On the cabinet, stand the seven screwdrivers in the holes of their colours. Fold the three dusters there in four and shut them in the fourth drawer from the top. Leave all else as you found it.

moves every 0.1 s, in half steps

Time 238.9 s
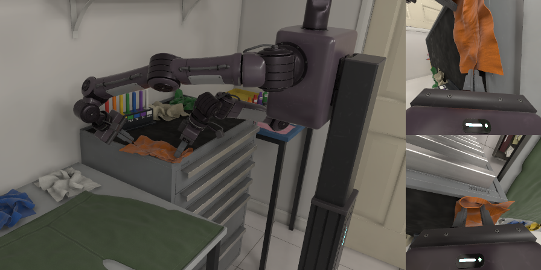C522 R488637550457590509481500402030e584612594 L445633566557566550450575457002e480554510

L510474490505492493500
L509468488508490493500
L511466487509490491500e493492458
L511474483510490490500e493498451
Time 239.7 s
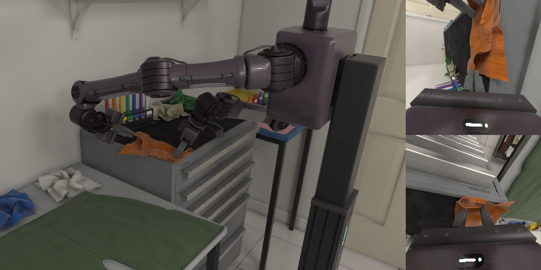C522 R488637550457590509481500402030e584612594 L446624559555551565466586461002e478554489

L504500482513488491500
L505500484513488491500
L503502485513488491500
L501508486513488491500
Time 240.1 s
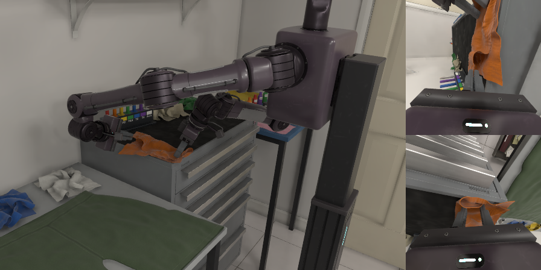C522 R488637550457590509481500402030e584612594 L446625555552540575476592467002e479559482

L499512489513486491500
L496514493513486491500
L495516491512488493500
L496514493511490496500
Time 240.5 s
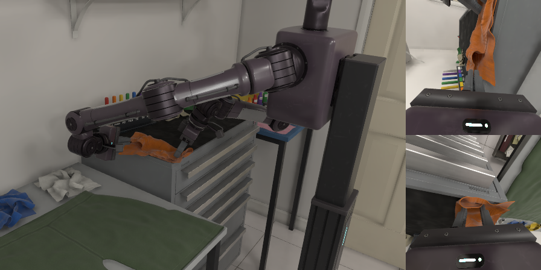C522 R488637550457590509481500402030e584612594 L444629553546528584487596476002e481566481

L497512495511490494500
L499508498507494496500
L502504499505496497500
hold
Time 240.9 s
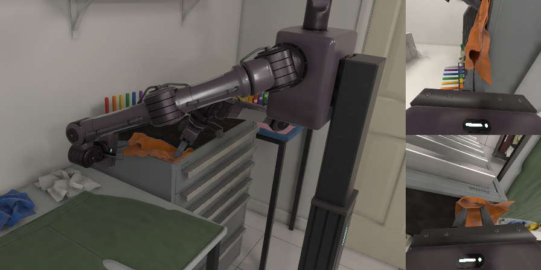C522 R488637550457590509481500402030e584612594 L443631552543521588491598481002e482569482

hold
L504498500
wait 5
L505496502
hold
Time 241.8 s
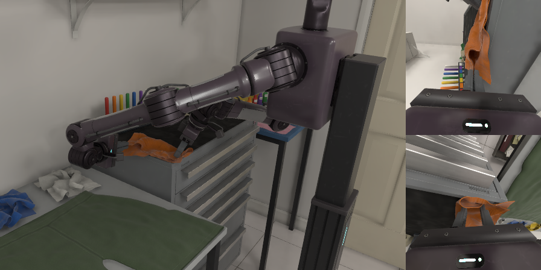C522 R488637550457590509481500402030e584612594 L443631552542521588491598482002e483570481

L505498502
hold
hold
R504492503497496504497
R505480504497492506493
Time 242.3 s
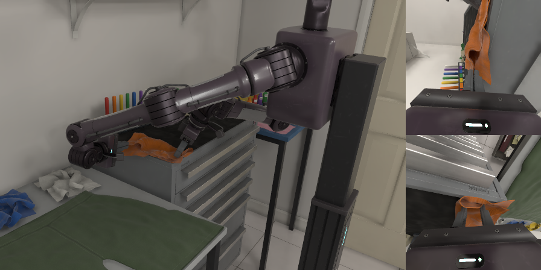C522 R488637550456590508481500402030e585612595 L443631552542521588491598482002e483570482

R505466509495490512500
R502458512494488515488
R491458516493484513500 L504496503
R480466518494480510500 L504496503500498500500
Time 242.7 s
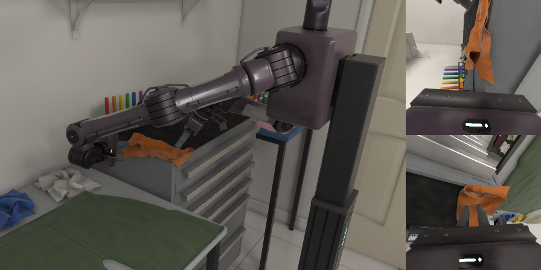C522 R487628553447585499492494400018e589614595 L443631552542521588491598481002e482570482

R483480511497488506500 L503498501
R496492505499496503500
Re485492506
hold
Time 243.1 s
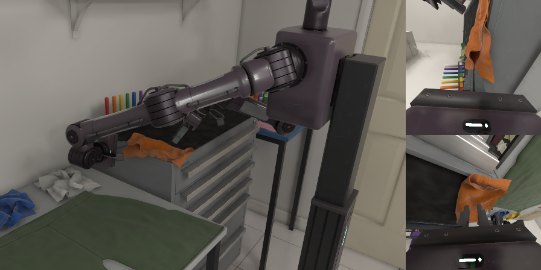C522 R485626554445583494499492400018e589614593 L443631552542520589491598481002e483570482

Re479490507 L505496502
Re474490507
Re473488506
R500498500500498500496e473488506
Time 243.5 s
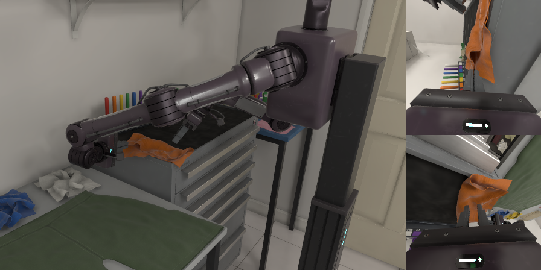C522 R485626554445583495498492400018e585612594 L443631552542521589491598481002e483570482

R482492510498490501500e471488502 L504496503
R463486520497482504493 L502496504
R456484524497478504500 L500496504500498500500
R454484525497478504500e454470521 L502496504
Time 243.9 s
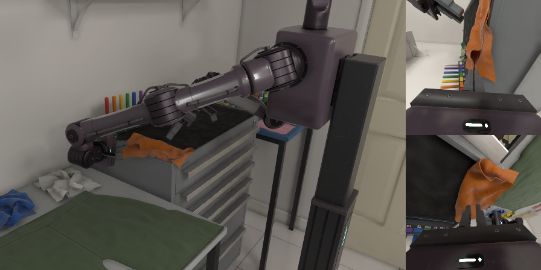C522 R478624558445582487510491401011e579609595 L442631552541521589491598481002e482570482

R455482522497480504500e451466532 L504496503500498500500
R456482524497480504496 L502496504
R456486524497478504500 L502496504500498500500
R455488522499478503500 L502494504
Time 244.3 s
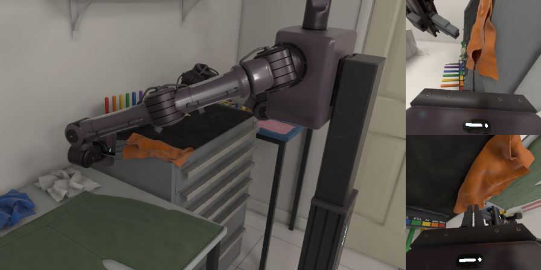C522 R467621563446581476527490404004e570602600 L441631553540521589492598481002e483570482

R455496518505478502500 L502496504500498500500
R452506513510478501495
R451510511512476500500 L504496500
R454514512511478499500
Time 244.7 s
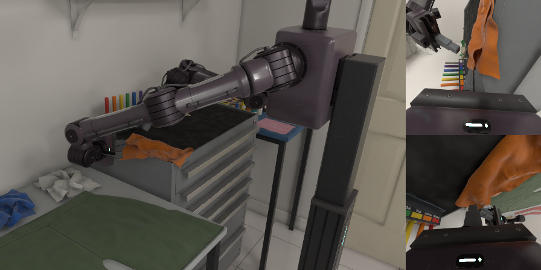C522 R457622566450582472541494409000e560592604 L441631553539521590492598481002e483570482

R464524509509482500500
R475534505507488501500
R489538504
R500538500501498502500
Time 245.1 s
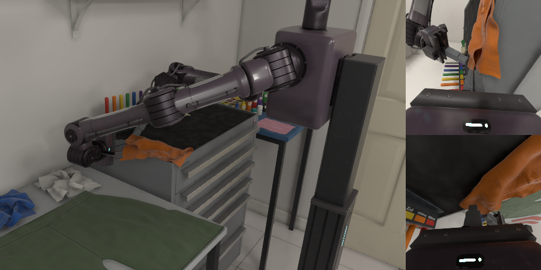C522 R449628567454584471552499415000e555586604 L440630553539521590492598481002e483570482

R504534500
R504528498
R504520498
R504514498
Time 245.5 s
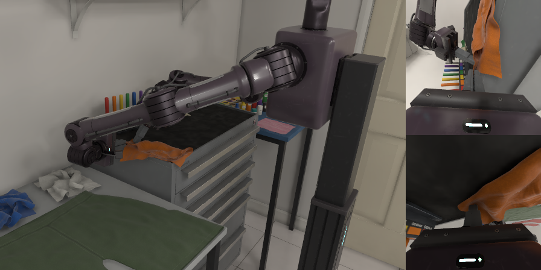C522 R448636567454584471553500415000e556588603 L440630553539521590492598481002e483570482

hold
R505502502
hold
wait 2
L504496495500500500522
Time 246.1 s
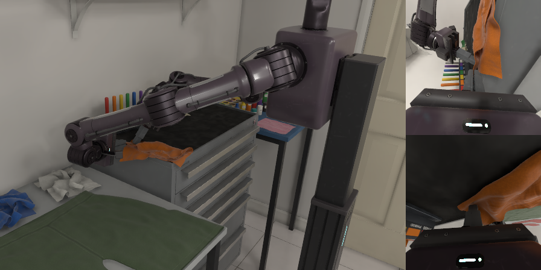C522 R448637567453583471553500415000e556588603 L440630553539521590492598481002e483570483

L503496489500500500538
L498498480503500501500
L494502476506500499540
L492502473507498496540
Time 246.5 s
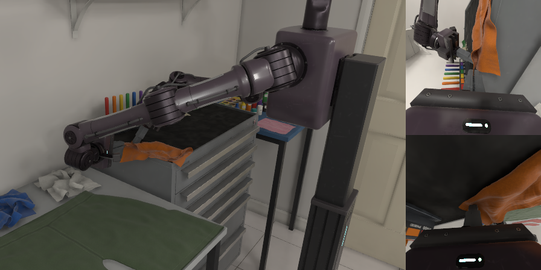C522 R448637567453583471553500415000e556588603 L439631549539518590492598483008e482570483

L491502471507498496540
L493510474510500497540
L497516479511500496540
L500518484511500494540e518546533
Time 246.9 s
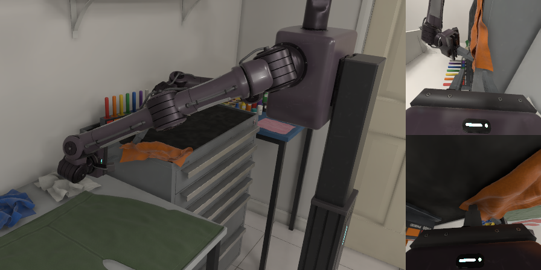C522 R448637567453583471553500415000e556588603 L436633543540510591495599491042e484575487

L504520491509500495540e522548531
L513512507506498499540e513526507
L521502525504498500540e502500478
L522494531502498499540e499494478
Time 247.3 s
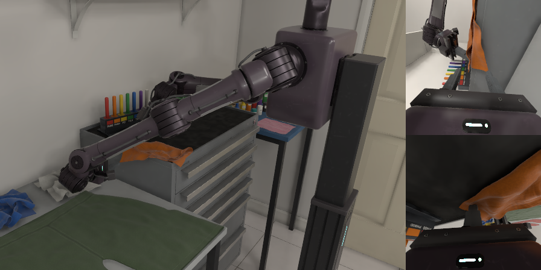C522 R448637567453583471553500415000e556588603 L437637545540505592498600496067e486579487

L522496531500498500537
L520496528
L517496523
L513496516502498499500
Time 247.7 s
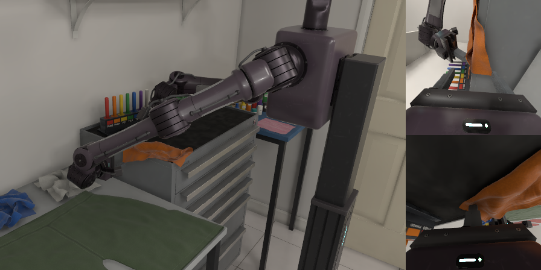C522 R448637567453583471553500415000e556588603 L441637551539504592498600496094e486578484

L510498510
L508498507
hold
hold
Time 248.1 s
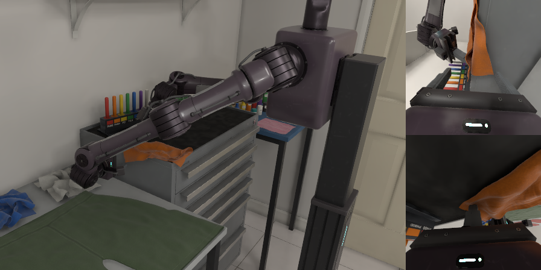C522 R448637567453583471553500415000e556588603 L441637552538503592499600497104e486579483

L506496499
hold
hold
R507502505
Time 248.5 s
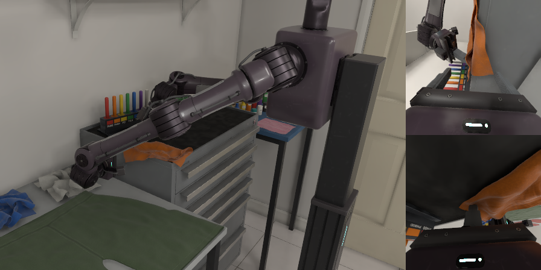C522 R448637567453583471553500415000e556588603 L442637552538504592499600497104e486578483

R507502508
R509502511
R510502515
R509502516501502497500
